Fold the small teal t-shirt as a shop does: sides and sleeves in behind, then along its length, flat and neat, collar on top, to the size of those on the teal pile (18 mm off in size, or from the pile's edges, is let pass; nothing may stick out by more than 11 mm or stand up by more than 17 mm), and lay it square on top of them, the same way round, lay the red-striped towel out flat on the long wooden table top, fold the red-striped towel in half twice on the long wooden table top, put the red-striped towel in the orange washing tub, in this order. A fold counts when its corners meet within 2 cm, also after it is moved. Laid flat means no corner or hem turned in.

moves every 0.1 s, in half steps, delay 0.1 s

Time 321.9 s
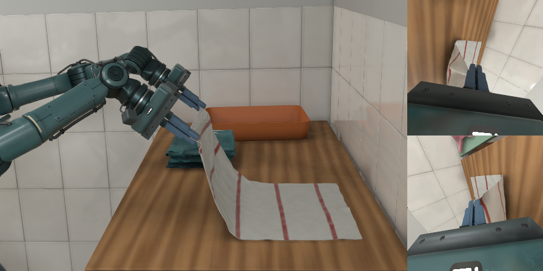C516 R494586538579561494439579503002e396577497 L498586620579561495561421496003e406572676

R464540501 L462540502
R460544501 L461544503
R460546501 L459544504
R458546502 L458546502
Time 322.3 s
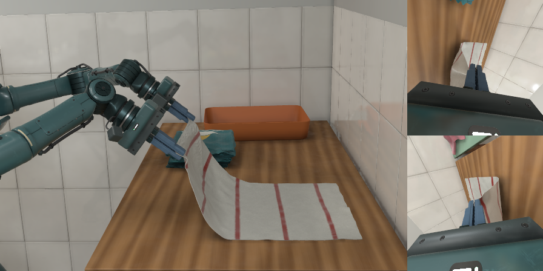C516 R486595539579561495439579503002e393582490 L490595621579561495561421496003e404576682

R458548502501502502500 L456548503
R455550501 L456550503e484518529
R455550501 L456550503e486514524
R455552501500500500500 L456550503500500500500
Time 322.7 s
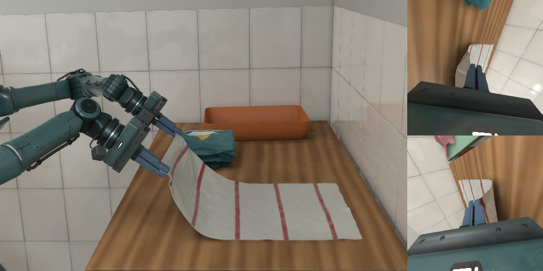C516 R477605539579561494439579504002e389587485 L481605621579561495561421496003e401580688

R458552502 L456550503
R458550502499500498500 L456550503499500498500
R458550502 L456548503
R459550504499500498500 L459548504
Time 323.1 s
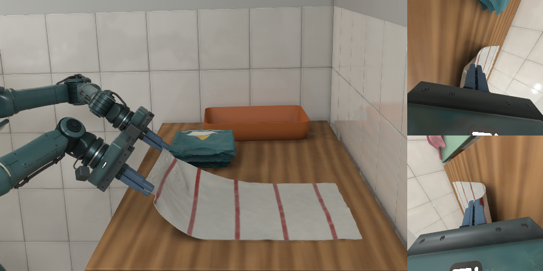C516 R468616540580560494440580504002e385592480 L472616622580560494560420496003e398585693

R462548502 L461546503501500497500
R462548502501500497500 L461544503
R464546501 L462542502
R467542502499500498500 L467540502499500498500
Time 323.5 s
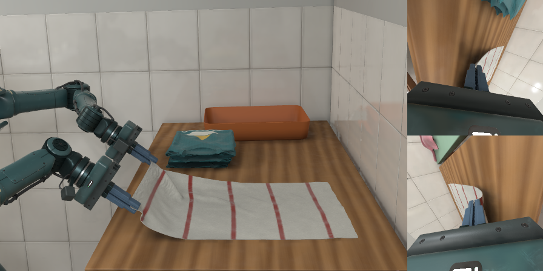C516 R459626541581559494441581504002e381598477 L463625623580559495559419496003e395590697

R471538502499500498500 L470538503
R471536502499500498500 L470534503500500496500
R473532501500500496500 L472530504
R478528501 L477528503501500497500e492512507
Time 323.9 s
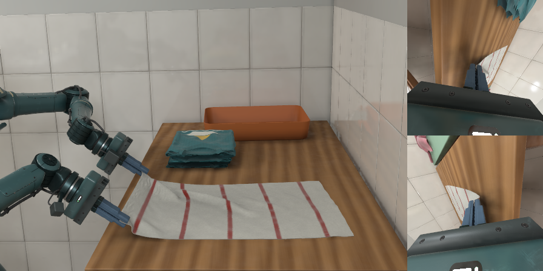C516 R453634541582557494443582504002e378602476 L457633623582557494557418496003e393594699

R482524501 L482524501501500497500e496508502
R489514501 L489516501
hold
R500500500500500500500
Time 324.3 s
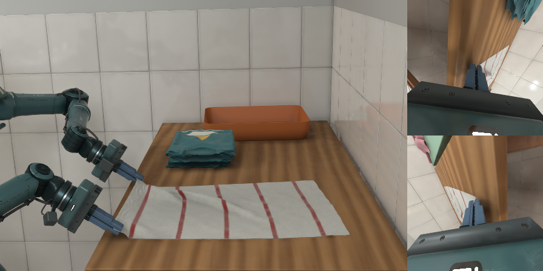C516 R450638541583556494444583504002e376605475 L454637623583556494556417496003e392597699

hold
R500500500500500500511 L500498500500500500511
L500496500
R500498500499500503513 L499494503500500500518
R500498500500500504500 L499492503
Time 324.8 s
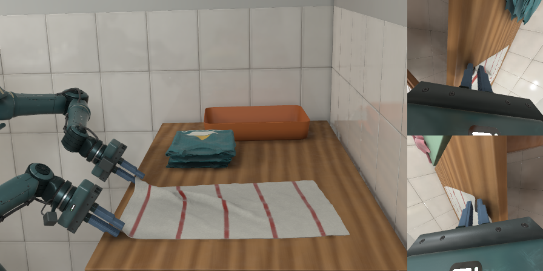C516 R450638541582556494444583504016e376605475 L454636624583556494556417496017e392596699

R500496500500500504500
R500498500500500504500 L500496500
R500498500500500504500
R496500500500500504500 L497498504499500503500
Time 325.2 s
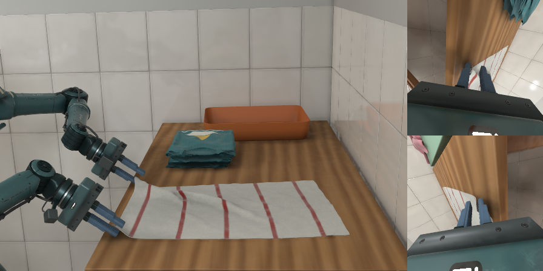C516 R450638541581559494441581504016e377604475 L454635624583556494556417496022e391596700

R491500500501500506500 L492500507500500504500
R482500501499500507500 L486500512499500507500
R475500500500500509500 L479500516500500509500
R470498500501500511500 L473498517501500511500
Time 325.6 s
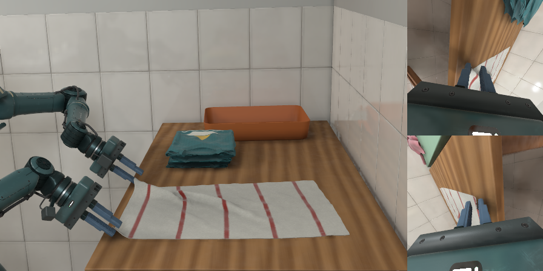C516 R447638541578563494437578504016e377603475 L452635626580559494559419496022e390595701

R468494499500500513504 L470494516500500513503
R464484501501500518500 L471486513501500518500
R467472502501500520509 L475474509502500521503
R480456501502500521500 L483460502503500526500
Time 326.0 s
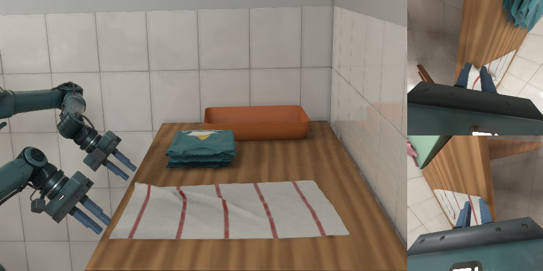C516 R440635541570571495429571505024e376601474 L445633629573568494567426496028e387592705

R493442499502500521506e514458506 L492448498502500529504
R504438503501500522500e523456513 L504442491502500529500
R509444504501500522500e527460520 L511444487503500526500
R509466504501500515500 L508466489501500518500
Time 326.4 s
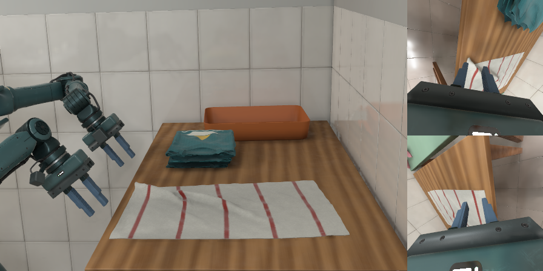C516 R439624542558581495419558505031e379593475 L444622628559581496581441494032e389584703

hold
L500500500
hold
B501500500
B507500500
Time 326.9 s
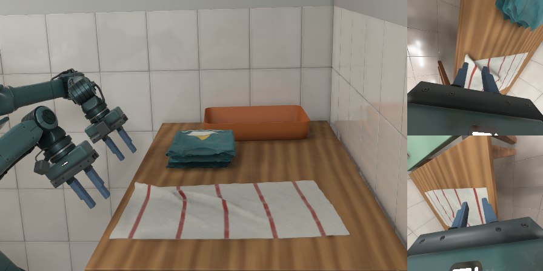C516 R440621542555584496417555506031e381590476 L445619627554584496584445494032e392582700

B519500500
B533501499
L503504501501500502500 B545501499
B554502499
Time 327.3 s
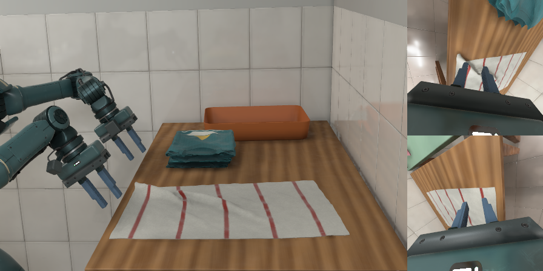C516 R449620541555583496417555506031e388590476 L454619626555584496583445494032e399582700

B561502499
L502500499 B565502499
B564501499
B560501499
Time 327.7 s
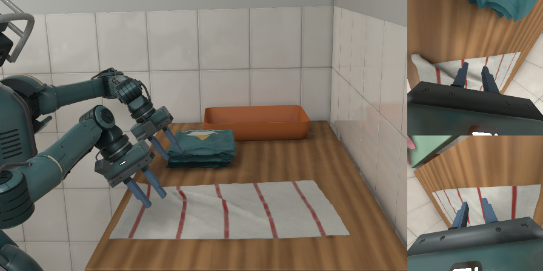C516 R475621540555584496417555506031e413590475 L481620625554584496584446494032e424582699

B553501499
B544501499
B533501499
B520500500
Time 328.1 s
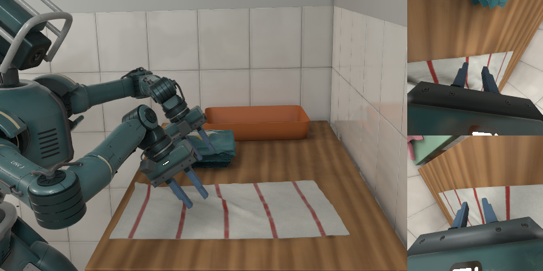C516 R497621538555584496417555507031e436590473 L503620623554584496584446494032e448582697

hold
hold
hold
hold
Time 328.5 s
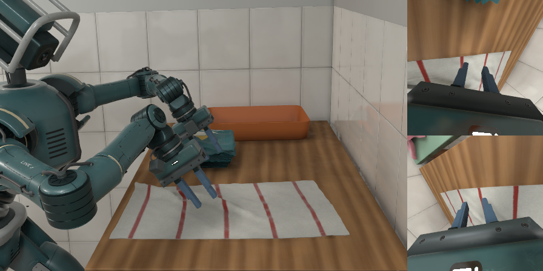C516 R499621538555584496417555506031e441590473 L505619623554584496584446494032e453582697

hold
hold
R482500521500500504497 L518500499500500500497
R462500543500500509494 L538500498499500498494
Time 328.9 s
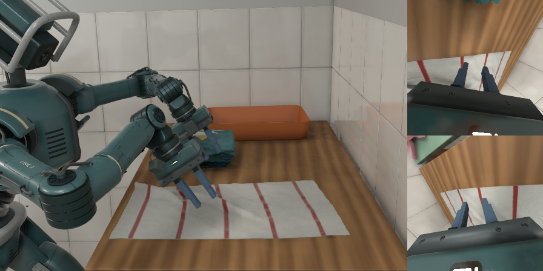C516 R499621538555584495417555507031e441590473 L506619623554584496584446494030e453582697

R449500557501500511500 L550502496
R443500563500500513495 L554504496501500497495
R439500569501500515500e542480552 L559504496500500496500
R436500575502500517495e543454554 L564504497500500496495
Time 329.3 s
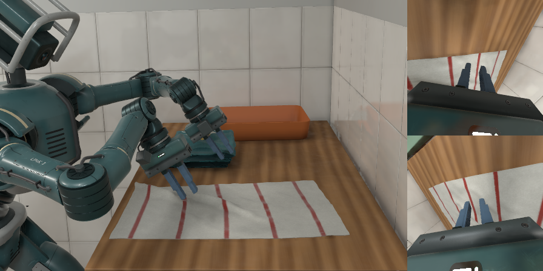C516 R488621551547588496412547507020e447590480 L516620622555583496583445493021e455582694

R433502579501500518500e540438562 L568506495500500496500
R434504581501500520495e539452568 L568508495500500496494
R436504584502500521500e535456574 L570508494500500496500
R436502584502500521497e532464580 L570510494499500494500
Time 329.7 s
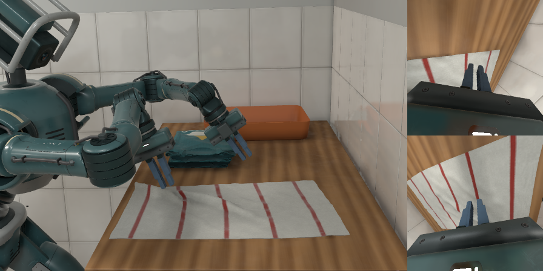C516 R474621568535594497407535507010e456580493 L531621621557582495582442494010e460583688

R442504581502498521500 L565512494499500494500
R448506580502498521495 L562514496500500496490
R454506579502500521500 L559514496500500496500
R460506574501500520500 L554514496500500496500
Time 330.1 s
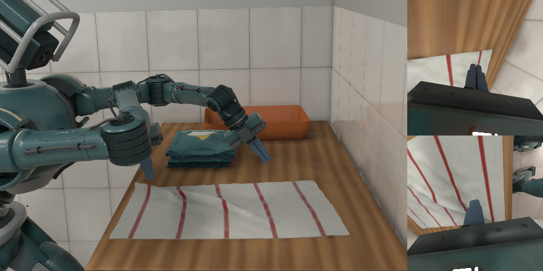C516 R463622585520598498402520507000e462575510 L545624620560580495580440494000e464585682

R466512568502500517500 L549518494
R471518564502500512500 L545522494
R474526557501500511500 L539526497
R477530551501500511500 L535526497
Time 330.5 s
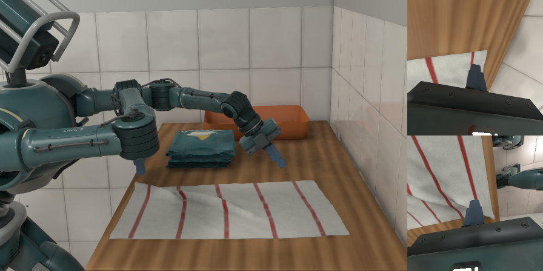C516 R456625599509600499401509508000e465578525 L555628619561579495579439494000e467588675

R483530545500500509500 L529528496
R487530539502500508500 L527528495
R490526533502500508500 L521524498
R494522526 L515520499
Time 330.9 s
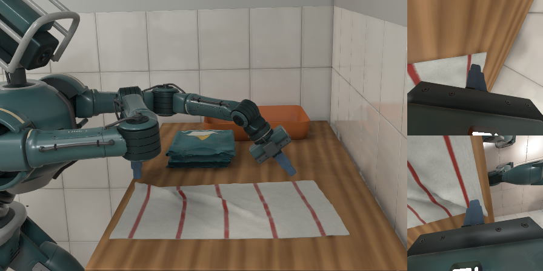C516 R452631609502600500400502508000e465582535 L561634618561579495579439494000e469590669

R497514515501500502500 L509512500e504498491
hold
hold
hold
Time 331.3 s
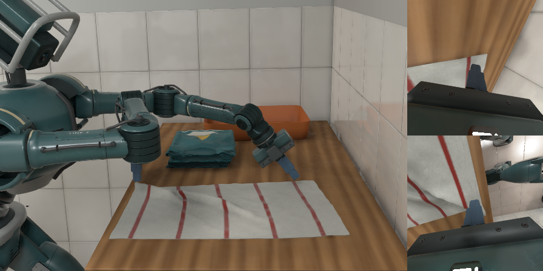C516 R451634611500600500400500508000e465584538 L563636618561579495579439494000e470591667

hold
hold
hold
L497500499
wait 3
R500508500 L500504500
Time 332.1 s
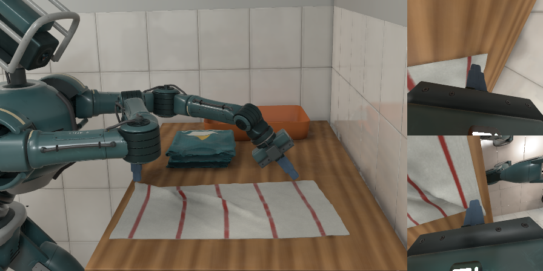C516 R451634611500600500400500508000e465584537 L562636618561579495579439494000e470591667

R500518500 L502508499
R500526500498498501500 L503512501
R499530498 L501512502
R499528498 L500512500501498497500
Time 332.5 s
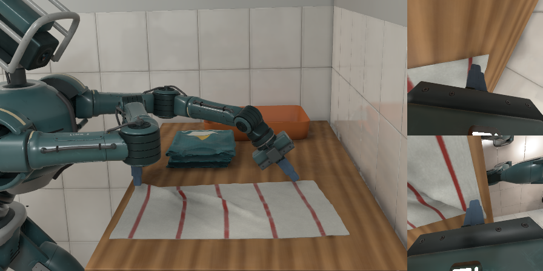C516 R451638611500600499400500507000e465586537 L563638618561579495579439494000e470591667

R499522498 L500510500
R499514498 L500506500500500500500
hold
R500500500
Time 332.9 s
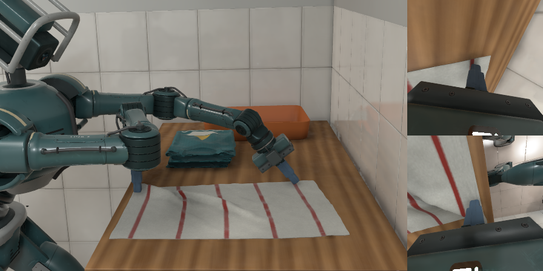C516 R451642611500600499400500507000e465588537 L563639618562579496578438494000e470592667

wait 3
R501502502
R500504500 L500502500
R500504500
R500504500
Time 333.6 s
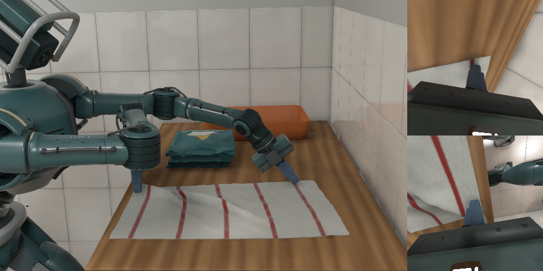C516 R451642611500600499400500507000e465588537 L563639618562579496578438494000e470592667

hold
R500504500
hold
L500504500
L502504499
R500502500 L505502497
R500502500501500502500 L511502494
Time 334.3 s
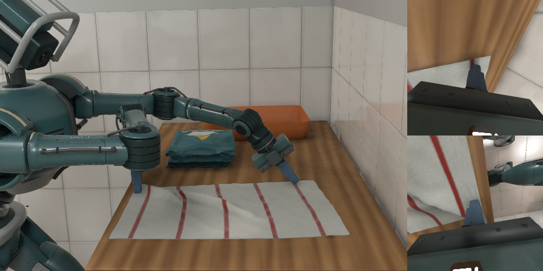C516 R451642611500600499400500507000e465588537 L563639618562578496578438494000e470593667

L514502492
L515502494
R500504500 L513502495
L512502493
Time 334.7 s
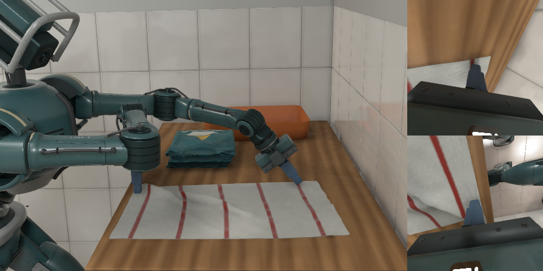C516 R451642611500600500400500507000e465588537 L565639617562579496578438494000e471593664

L514502492
R500502500 L514502492
L514502492
L513502495
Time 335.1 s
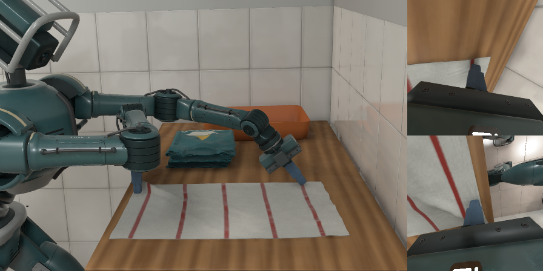C516 R451642611500600500400500507000e465588537 L568639616562579496578438494000e472593660

L513502495
R500504500 L513502495
L514502492
L512502493
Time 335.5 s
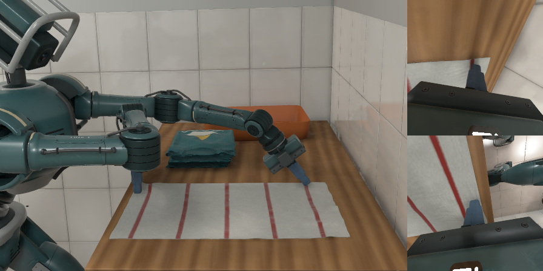C516 R451642611500600500400500507000e465588537 L570639615562579496579438494000e472593656

L509502495
hold
hold
hold
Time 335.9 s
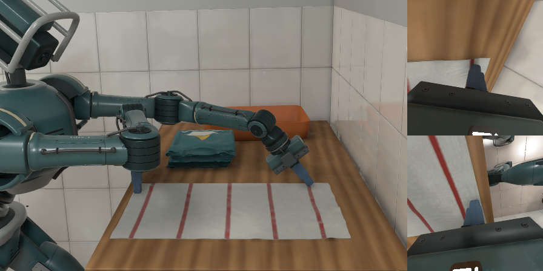C516 R451642611500600500400500507000e465588537 L572639614562579496578438494000e473593653

R500498500 L501496502
R500492500 L501490502
R500486500 L500484500
R500482500 L500482500
R500482500 L500480500
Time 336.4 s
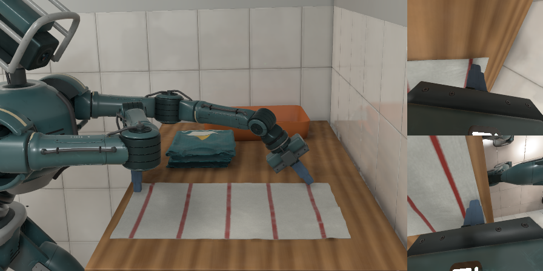C516 R451641611499600500400499507000e465588537 L572638614561579496579438494000e473592653

R500482500 L498480501499500503500
R500480500 L498478501
R500478500 L498478501
R499476498 L496478500501500502500
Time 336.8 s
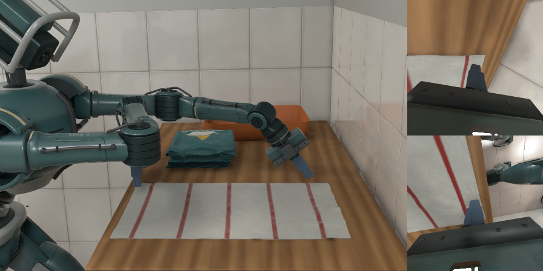C516 R451637611499600500400499507000e465586537 L572633614561579495579439494000e473590654

R501474497499500498510 L494476501502500504510
R508470489499500498507 L491472500499500507507
R515466478500500500505 L485470501499500512509
R528462460 L476466502501500515500
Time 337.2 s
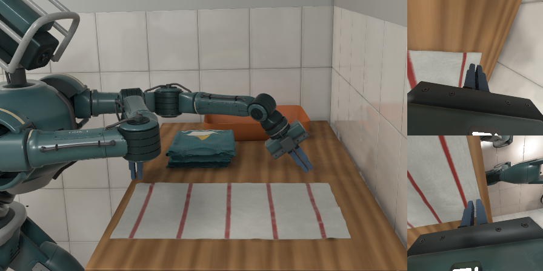C516 R452631610500600500400500507004e465582537 L570628614558581496581441494004e473587654

R539458445500500500504 L469464501501500515504
R550456432500500500500 L461464503501500515500
R557458424500500500504e492472422 L455464506501500515504
R562462417 L450468504502500517500
